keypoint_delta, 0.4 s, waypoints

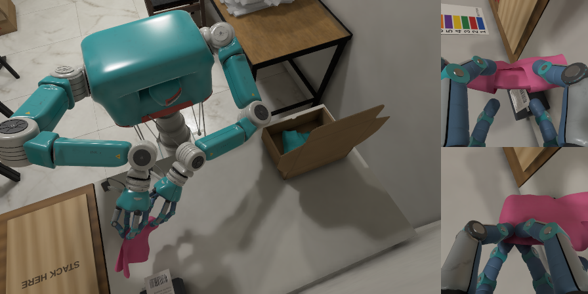R -263 702 134, -24 57 -79, 80 57 17, 6, tips 0 -10 121, 10 0 121, 0 9 121, -9 0 121. L -231 778 198, -57 41 -71, -44 58 69, 55, tips 0 34 123, 34 0 123, 0 -34 123, -34 0 124. Base. Camera 944, -3 88 48, 100 3 0

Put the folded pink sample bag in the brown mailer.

R500500500504503501495497499t500511493i481500488m500482488r518500488 L496510476489501515489500504t500500500i500500500m500500500r500500500 B500500500
